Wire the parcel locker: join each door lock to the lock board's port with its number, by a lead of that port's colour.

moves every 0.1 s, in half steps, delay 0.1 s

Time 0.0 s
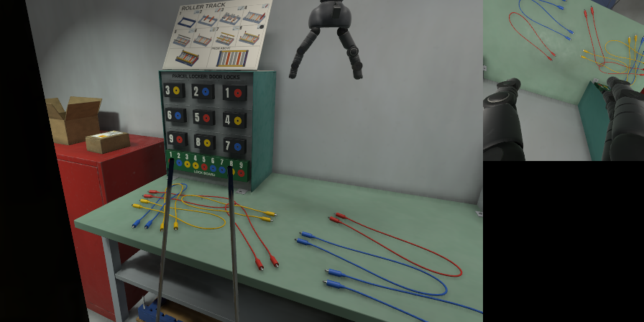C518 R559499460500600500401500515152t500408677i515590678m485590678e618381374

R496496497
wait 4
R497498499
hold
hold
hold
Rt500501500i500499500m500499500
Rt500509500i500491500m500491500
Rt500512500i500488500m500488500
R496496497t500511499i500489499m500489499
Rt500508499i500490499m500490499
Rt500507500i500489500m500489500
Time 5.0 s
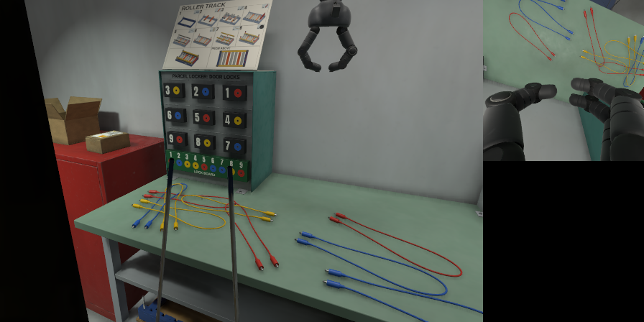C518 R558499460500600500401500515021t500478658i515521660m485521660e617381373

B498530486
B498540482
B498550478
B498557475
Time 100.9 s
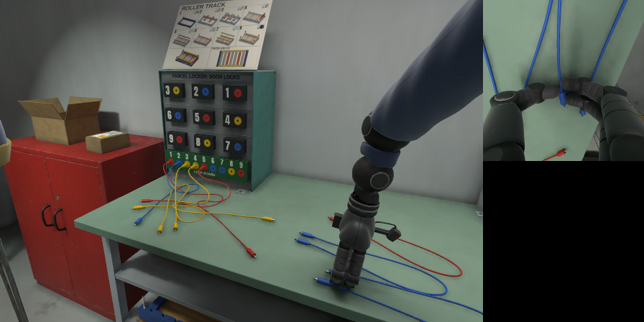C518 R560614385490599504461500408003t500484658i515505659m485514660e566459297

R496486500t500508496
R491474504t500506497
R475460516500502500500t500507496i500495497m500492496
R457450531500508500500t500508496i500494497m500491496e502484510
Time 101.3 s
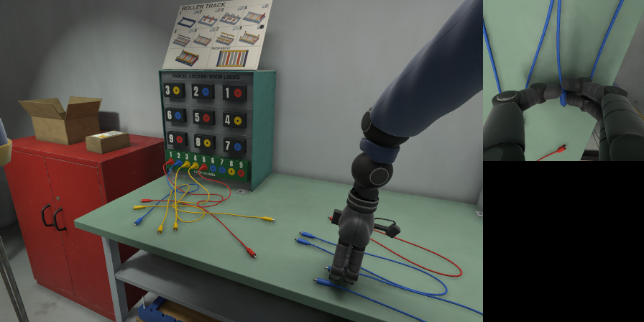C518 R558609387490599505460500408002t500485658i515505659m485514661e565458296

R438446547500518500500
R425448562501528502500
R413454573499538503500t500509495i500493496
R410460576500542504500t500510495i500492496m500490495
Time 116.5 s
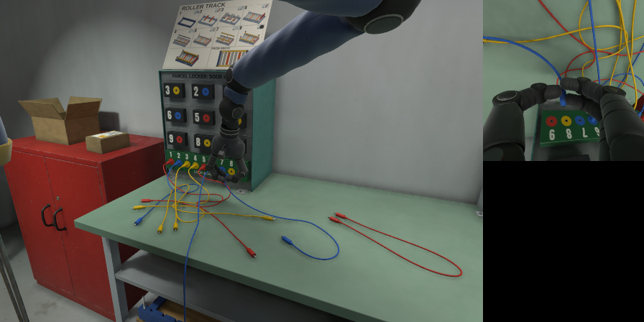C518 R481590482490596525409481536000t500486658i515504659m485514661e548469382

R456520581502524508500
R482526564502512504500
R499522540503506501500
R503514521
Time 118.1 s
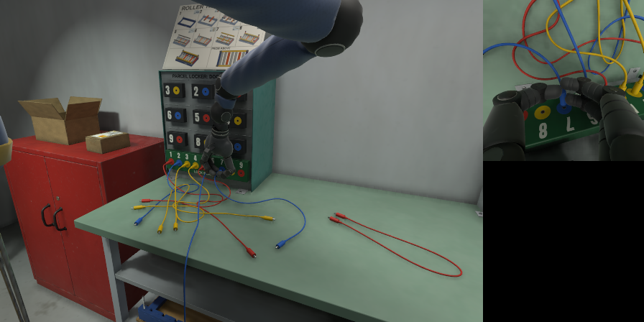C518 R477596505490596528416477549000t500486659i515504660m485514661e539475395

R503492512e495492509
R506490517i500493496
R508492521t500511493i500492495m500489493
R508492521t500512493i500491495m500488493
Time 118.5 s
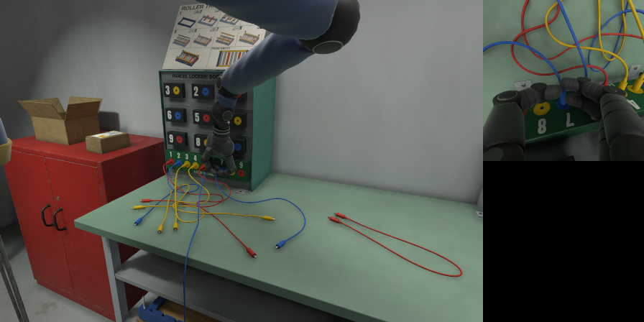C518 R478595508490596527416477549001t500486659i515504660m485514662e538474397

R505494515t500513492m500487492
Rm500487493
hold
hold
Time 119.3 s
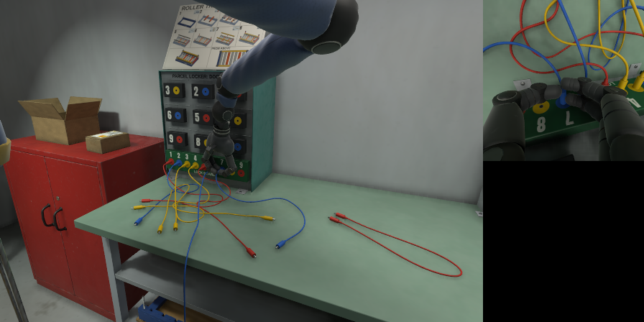C518 R478595508490596528416477550004t500485658i515508658m485515661e538474397

Rt500491502i500516502m500508500
R494496496t500495500i500508501m500505500
R495492494m500504499
R495486489m500501500
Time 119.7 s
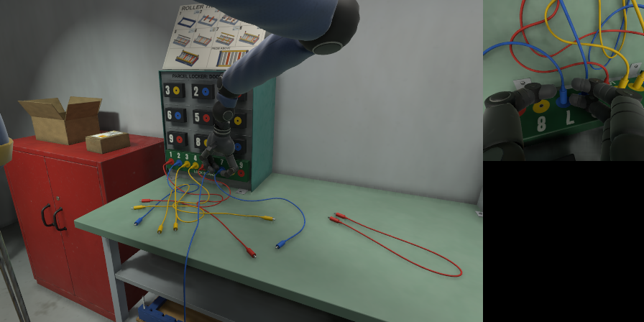C518 R478595508490596528416477549023t500477659i515522660m485522660e538474397

R493482481i500499500
R490480474499498498500t500501500m500499500
R485480467500492496500m500499500
R482480467499484494500
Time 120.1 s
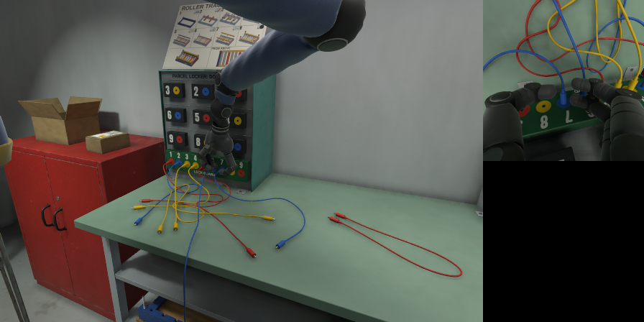C518 R476591503491596528415478547022t500477658i515521660m485522660e540472394

R480482463499466489500e507474497
R478486464499448485500e501470506
R477490462498432481500e497464512
R477492462499422479500e494462516
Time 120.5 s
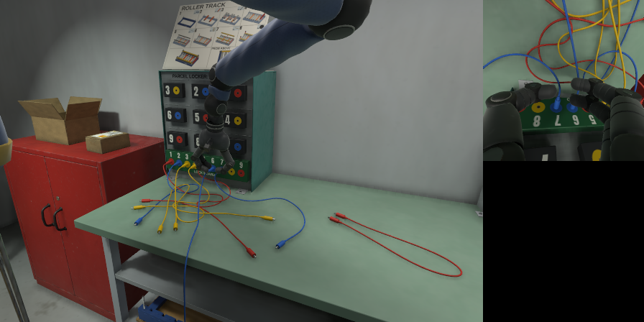C518 R472589495491597524402487515022t500477658i515521660m485522660e541465395

R476494463499416479500
R477496462497416479500
R476496463495416480500
R476500463496416482500e483466526
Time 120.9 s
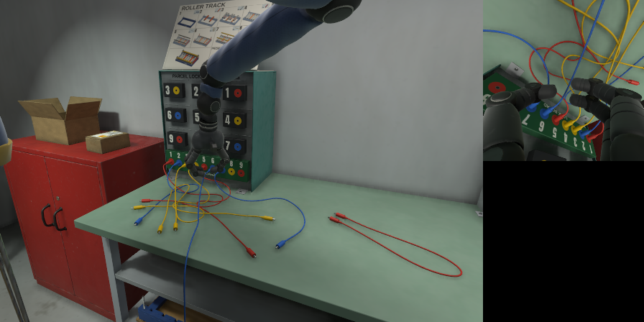C518 R468588487493598518411502455022t500477658i515521660m485522660e539458398

R475500466497416484500e482468526
R477502465495416485500
R476504463496416486500
R476506463494416487500e478472528
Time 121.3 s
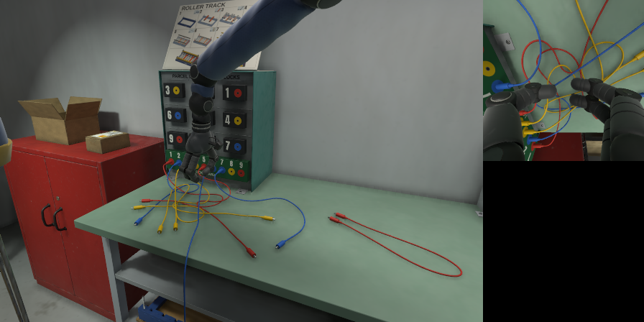C518 R463589479495599512454508412022t500477658i515521660m485522660e535452403

R477506465494414487500
R475506466495414489500
R474510464494414492500e475480527
R477510465493414494500e473478528
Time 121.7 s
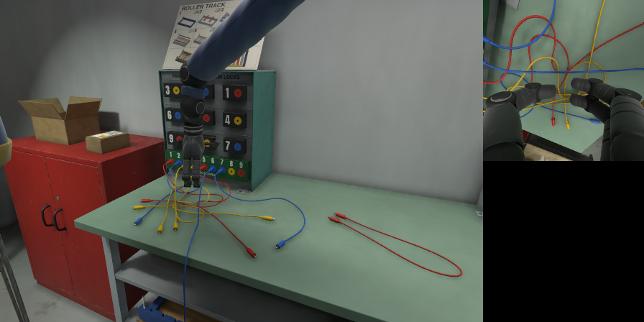C518 R459592472497600506516506401021t500477658i515521660m485522660e530445409

R477512466493414494500e483502519
R477512466493414494500e487514515
R477516466492414497500e483510519
R477516466491414500500e490524511
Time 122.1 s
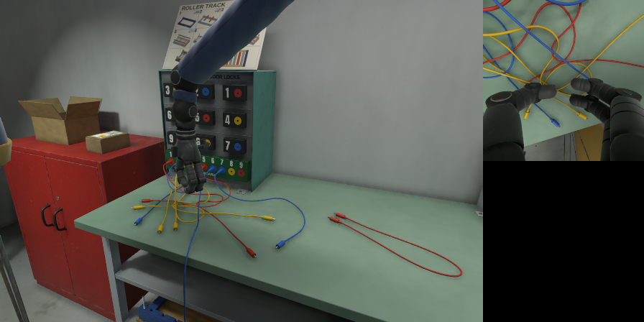C518 R454595464499600499572500430021t500477658i515521660m485522660e526445414

R478518468491414500500e490528511
R477522466491416500500e483516519
R480516472492420502500
R481520469493428503500e491530509
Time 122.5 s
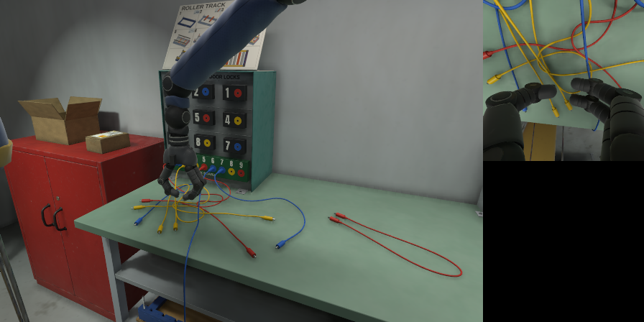C518 R451600458501600493599498484021t500477658i515521660m485522660e522448418

R484522470493442503500
R489524472495458503500
R491520480498474501500
R493516486500490500500
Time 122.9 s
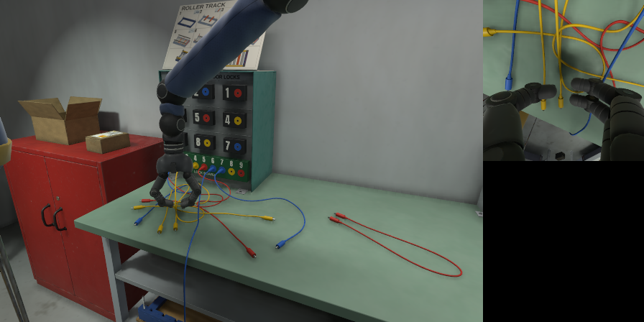C518 R448605452502599490599500517021t500477658i515521660m485522660e521453419

R495510489
R497506493
hold
hold
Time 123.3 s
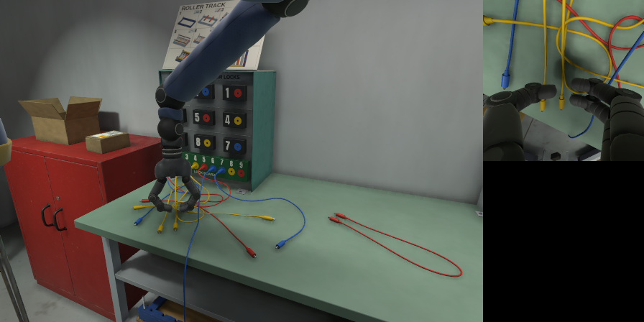C518 R448607451502599490598500518021t500477658i515521660m485522660e521454419

hold
R500498491499498503500
R502498481497498508500
R504500471497500512500
R505502464497500517500
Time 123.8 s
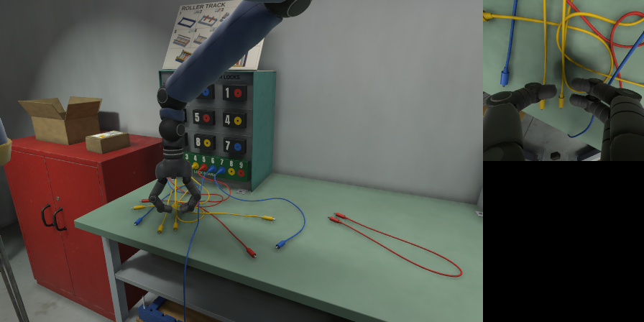C518 R448607448498599489598504519021t500477658i515521660m485522660e525455415

R506506462497498517500
R506510462498498514500
R503516465
R501520471500500504500
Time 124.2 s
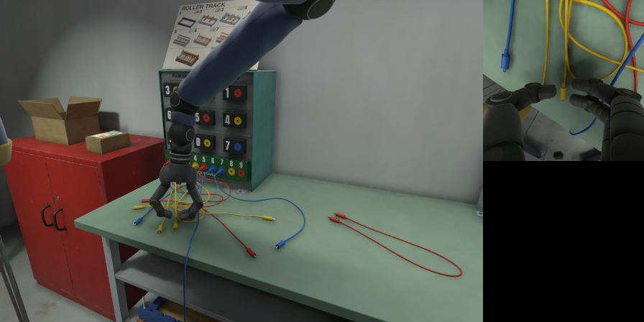C518 R450609441488598487597514519021t500477658i515521660m485522660e533458406

R500518482
R499514494
R495508504
R494502512
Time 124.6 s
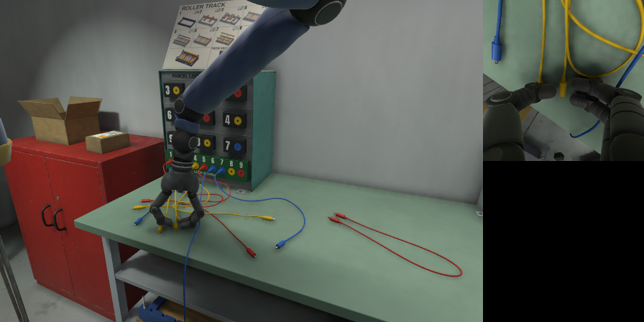C518 R450613438487598487597516519021t500477658i515521660m485522660e534461405

R493500519500500496500
R492500521501500493500i500502501
R492502520503500488500e475508527
R494502516503500483500e474520525
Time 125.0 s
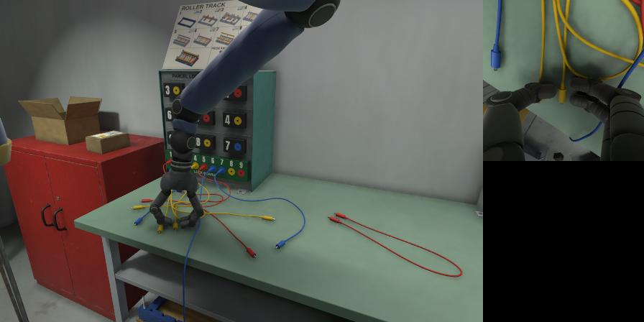C518 R450613441490599488597512519021t500477658i515520659m485522660e530461409

R495504509503500483500e475524523
R497504504502500486500i500503501e480518518
R496502500502500490500i500503502
hold
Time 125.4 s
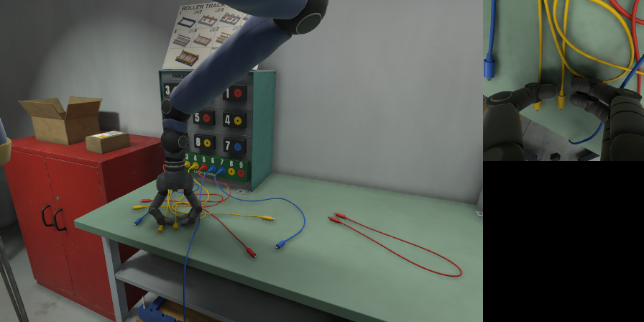C518 R449614443501599490598501519021t500478658i515520659m485522660e526464413

Ri500503503
Ri500503503
hold
R499500498i500504504
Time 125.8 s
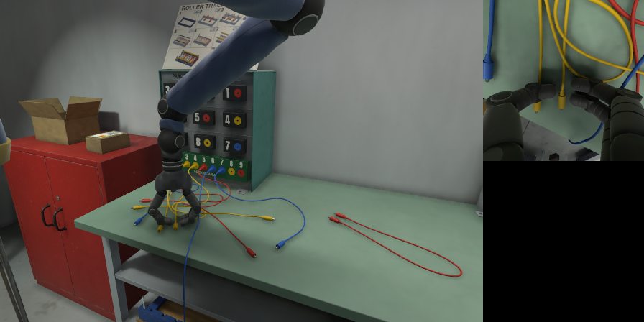C518 R449614443502599490598500519021t500478658i515520659m485522660e525464413

R500500496t500504500i500499502m500496500
R499500494t500505500i500497501m500495500
R499502494i500496501m500495500
Rt500503500i500496501m500495500
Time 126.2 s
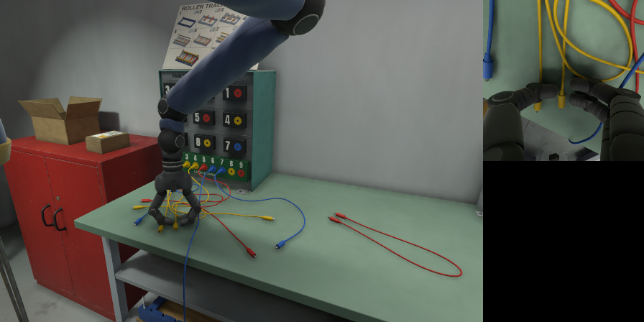C518 R450614443502600490598500520014t500481658i515518659m485518660e526464413

Rt500503500i500496501m500495500
R496500497t500503500i500497501m500495500
Rt500503500i500497501m500495500
R497498499t500504500i500497501m500495500
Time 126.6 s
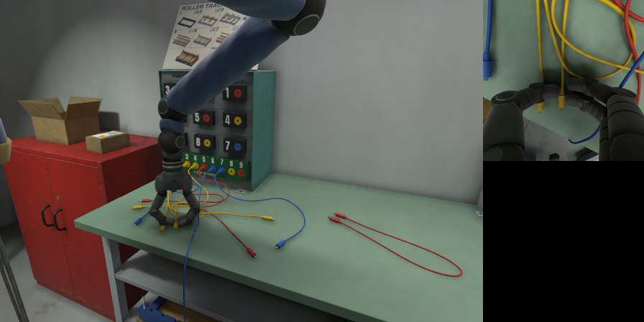C518 R450614442502599490598500519006t500484659i515513659m485513660e526464413

Rt500499500i500497501m500501500
Ri500496501
Ri500496501m500501499
Ri500496501
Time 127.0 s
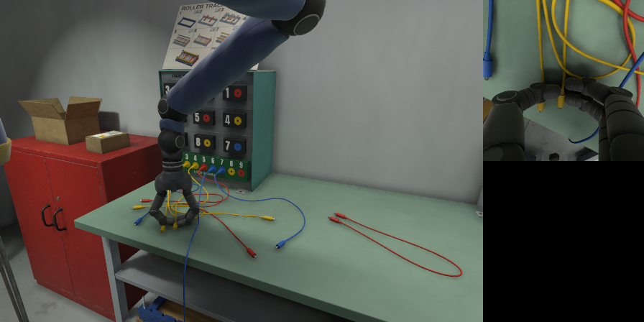C518 R450614442502599490598500519005t500484659i515510659m485513660e526464413

Ri500496501
Ri500496501
Rt500501500i500499501
Rt500504498i500499499m500497499
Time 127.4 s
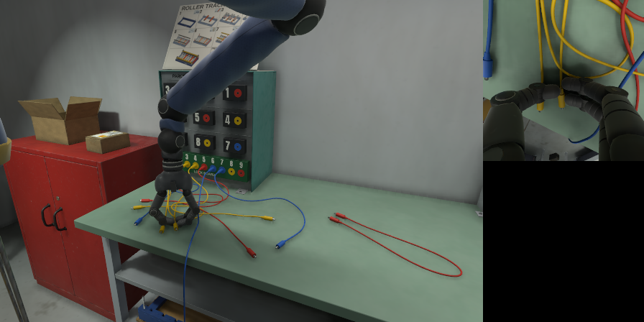C518 R450614442502599490598500519004t500483659i515505660m485513660e526464413

R496498497t500505498
R492498493
R485496487m500497499
R473492480499502498500t500504498i500498499
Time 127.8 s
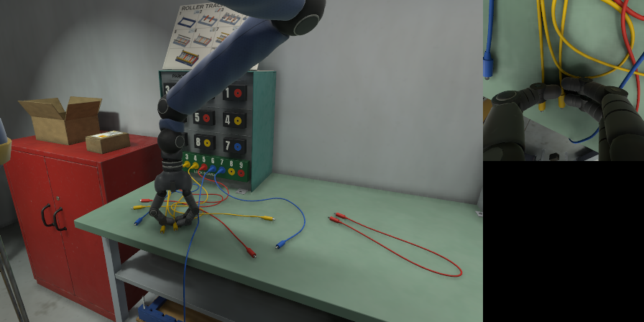C518 R449614442502599490598500519001t500485658i515506659m485512660e526464413

R461490470501508497500i500497499m500496499
R451486461504524498500t500505498
R444482456505542497500t500505497i500496498m500496498
R439478451505560497500t500506497i500496498m500495498
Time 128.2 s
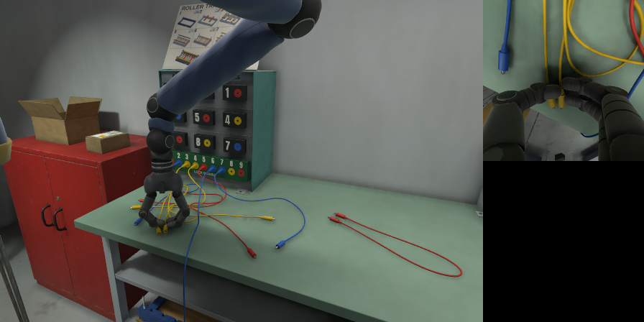C518 R441611435502600491600499507001t500485659i515506660m485512660e524467414

R437472450505572497500t500505498i500497499m500496499
R443460459505578497500t500503498i500498499m500497499e507532488
R450448470506576499500t500504498
R469438490506578499500i500497499
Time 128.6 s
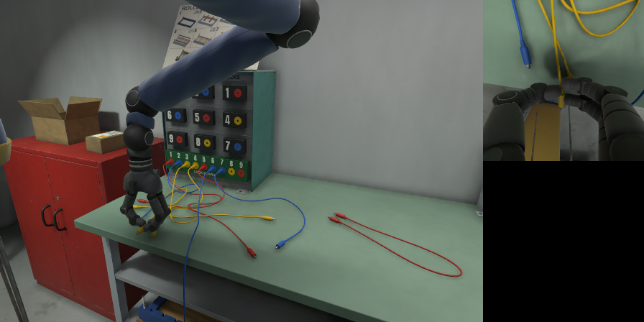C518 R429605426499600495590499457001t500485659i515506660m485511660e524472413

R492428515506580499500
R515432535505584502500
R531442547504584505500
R541454554504584505500e545474454
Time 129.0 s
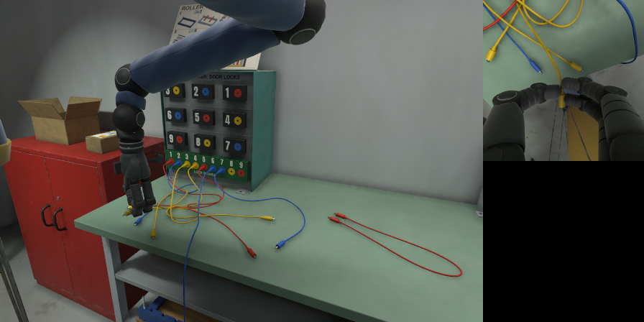C518 R429591430497600501551502414000t500486659i515505660m485511660e530467408

R545462558504584505500e541476456
R548470559503582505500e538486455
R550476558503582507500e538490453
R553482559503582507500
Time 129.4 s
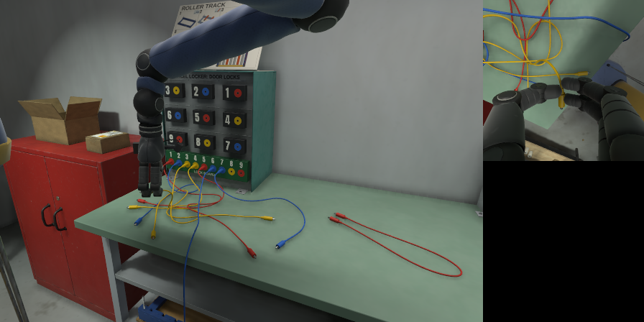C518 R439584443495600506492505400000t500486659i515505660m485511660e537463400

R553484559504582509500
R555488560502582510500
R555492560503582512500
R553498559502580513500m500496498e525514459
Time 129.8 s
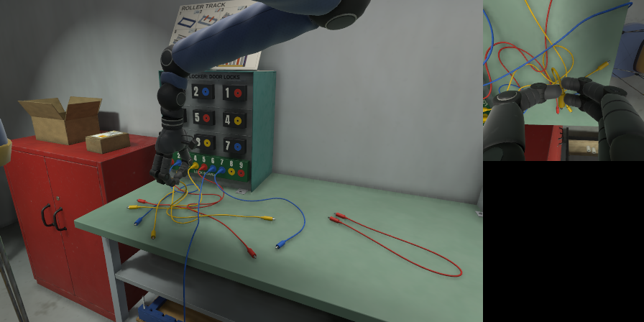C518 R451581456493599511437504423000t500486659i515505660m485511660e543464391

R554502558502580514500t500504498i500497498e521516461
R555504560502582514500t500505498i500496498e517522465
R553510559501582515500t500505497m500496498e514530469
R552514557501580515500t500506497i500495497m500495498e509530476
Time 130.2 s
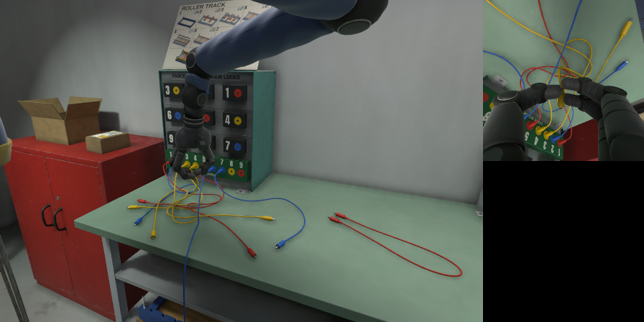C518 R463582469490598516404495472000t500486659i515505661m485511660e546468385

R552516557501576517500
R550520558501570517500t500507496m500494497e504548476
R550524558501562515500i500494497e500548482
R544528555501546511500t500508496m500493497
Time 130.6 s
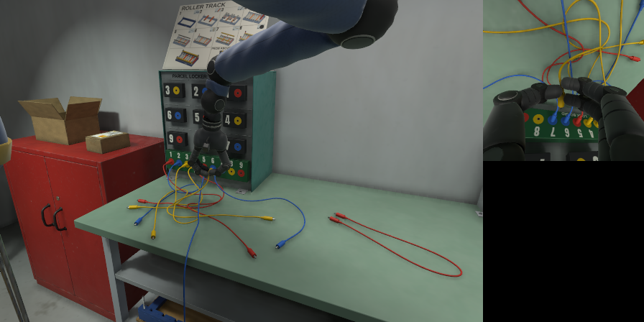C518 R474587482488597521405483525000t500486659i515505660m485511660e547476382

R537530554501530506500t500508495i500494496
R526528545502516504500t500509495i500493496m500492496
R519524535
R511516523t500510494i500493495
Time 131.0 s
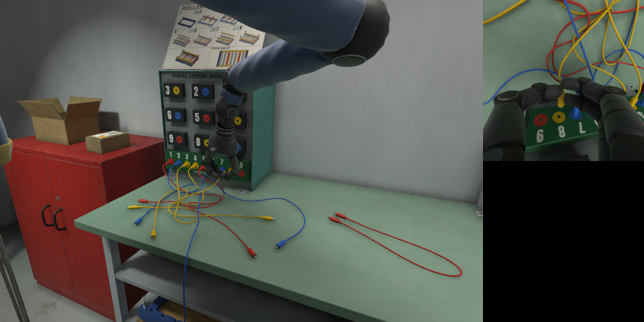C518 R482594493487597523413478544000t500487659i515504660m485511660e545481384

R504510514
Rt500507496i500495497m500493497
R498498501m500494497
Rt500506496
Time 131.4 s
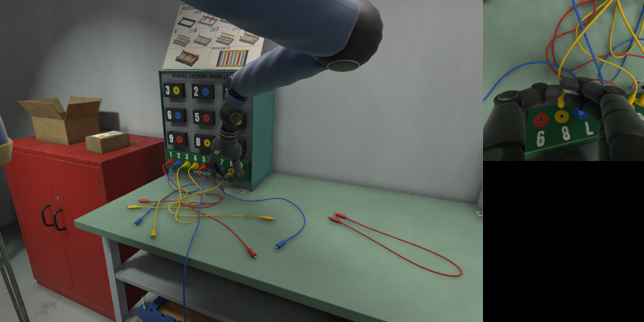C518 R483596495488596524413478544000t500487659i515504660m485511661e544482385

hold
hold
R499496503499498498500
R502496510501496497500
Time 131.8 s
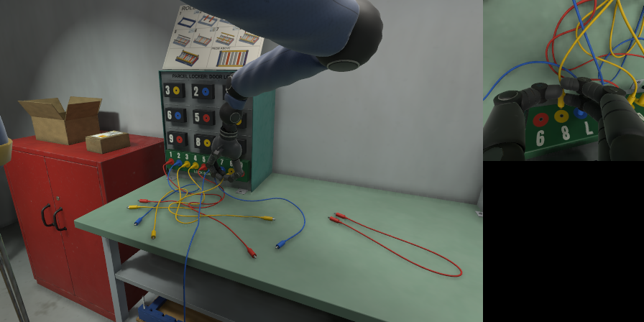C518 R483596496488596524413478543000t500487659i515504660m485511660e544482385

R505496515501494497500
R509496518501494497500
R507494519
R505494515
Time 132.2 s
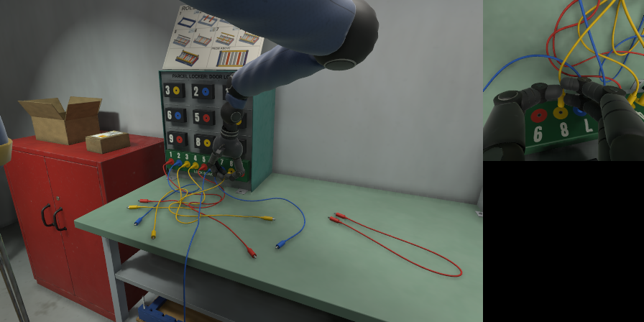C518 R485596499488597523411480540000t500487659i515504660m485511660e542481387

R503494512
R503492512
R506492517t500508496m500493497
R508492523t500509495i500494496m500492496
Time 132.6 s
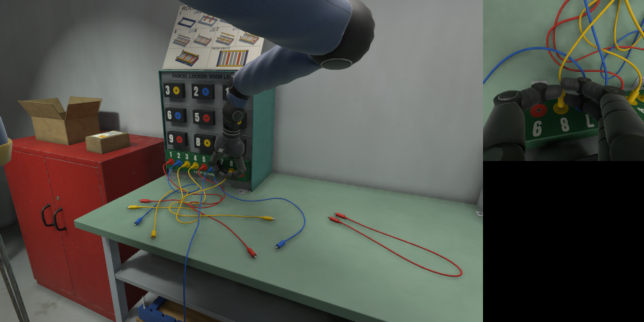C518 R486595501488597523410480540000t500487659i515504660m485511661e541481389

R509490524t500510494i500493495m500491495e493492514
R508490523t500511493i500492495m500490495
R508492521t500512492i500491494m500489494
Rt500513492m500488494
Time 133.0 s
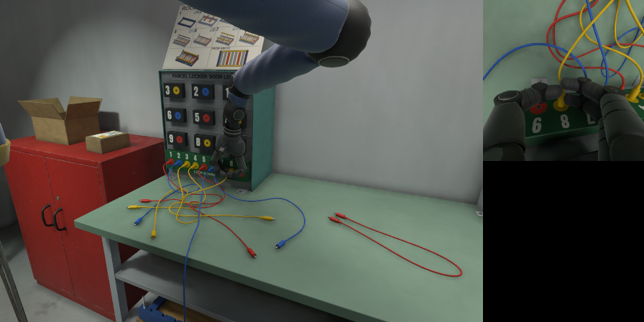C518 R486595502488597523410480540000t500487659i515504660m485511661e541480390

hold
hold
R503494512t500512493i500492495m500489494
R501496502t500505496i500501498m500496497
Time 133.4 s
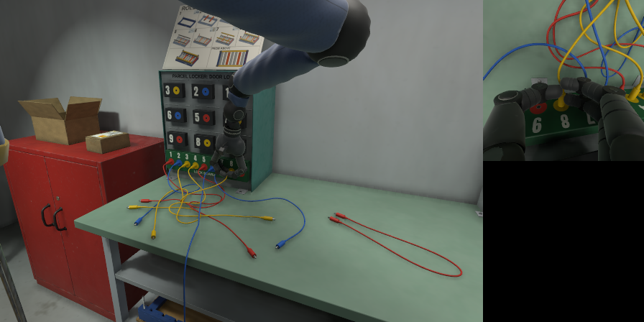C518 R486595502488597523410480540000t500487659i515504660m485511661e541480390

Rt500495500i500512500m500505499
R499498503t500490501i500517500m500510499
R499496503t500489502i500517501m500511500
R500494500t500489502i500510501
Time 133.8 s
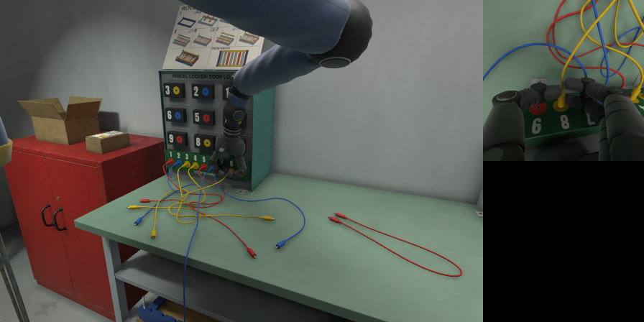C518 R486595502488597523411480540011t500483658i515516660m485517660e541480390

R497492495t500496500i500503500m500503500
R494486487t500500499
R489478477m500499500
R484476466500498500500
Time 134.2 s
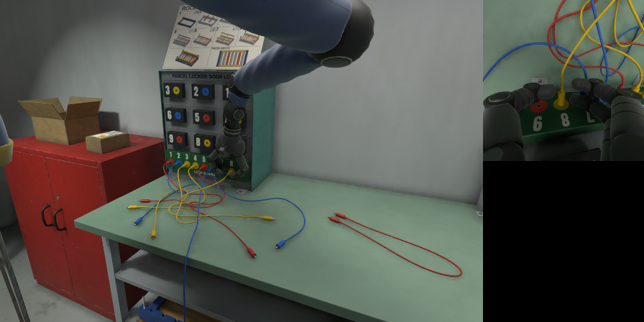C518 R486594501489596524411480540023t500476659i515522660m485522660e543479388

R478476459499492498500t500501500
R476480458500484496500
R469484457500466491500e506484495
R466490456500446487500e504476503
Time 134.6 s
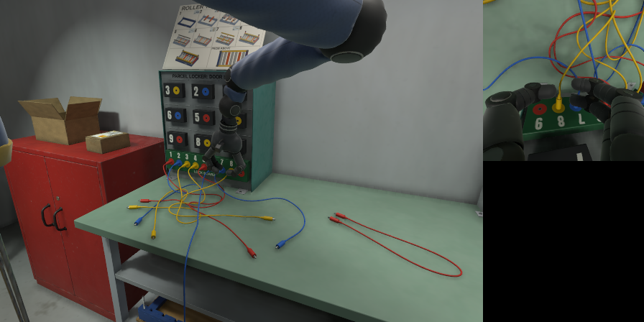C518 R482590493489597523407482532022t500477659i515522660m485521660e545477384

R466492456500432482500e502470508
R464494457500424482500e496474515
R465494459500418482500e493474519
R463498460499416483500e491478522
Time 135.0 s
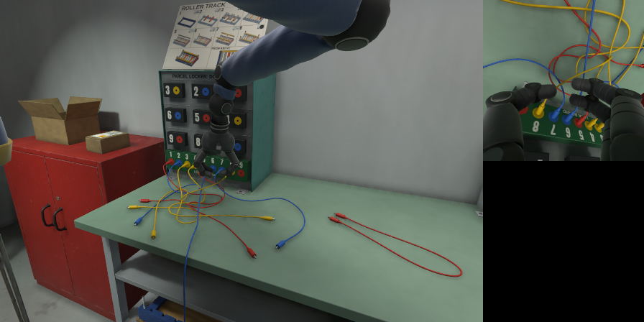C518 R475588484490598519402494482022t500477658i515522660m485521660e545471386

R461500461499416483500e491478522
R461502461499416485500e486480527
R461502461498416486500e486480527
R462502463498416486500e486480527
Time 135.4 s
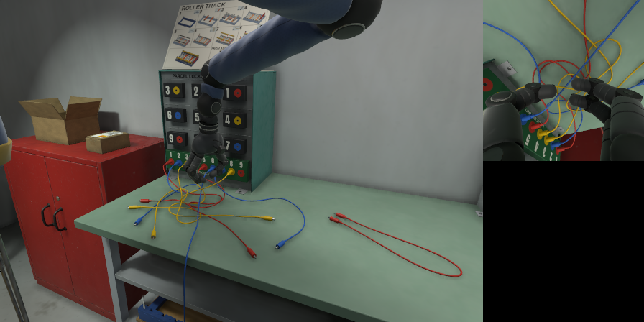C518 R468589475492599513430504428022t500477658i515522660m485521660e543466391

R462504463497416488500e481480531
R462506463497418488500
R460508462496418491500
R460508463496416491500
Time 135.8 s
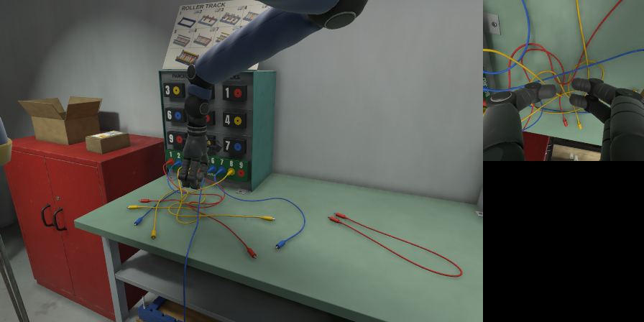C518 R460591467495600508485507401022t500477658i515522660m485521660e539462398

R460508466495414494500e476486534
R459510464495414494500e473482537
R459510464496416495500
R460512463494416496500
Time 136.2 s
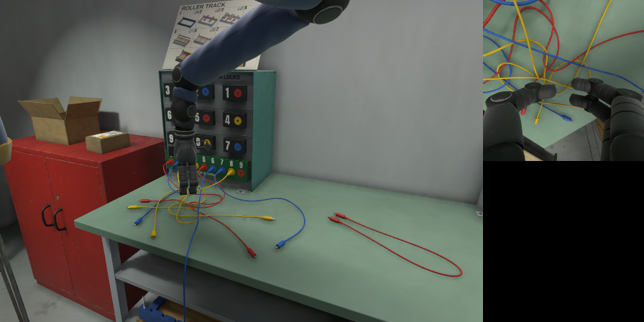C518 R453593460497600502546503411022t500477658i515522660m485521660e533458405

R461512465492416497500
R461514465493414499500e465488539
R461516465493416499500e463490540
R460516466492416502500
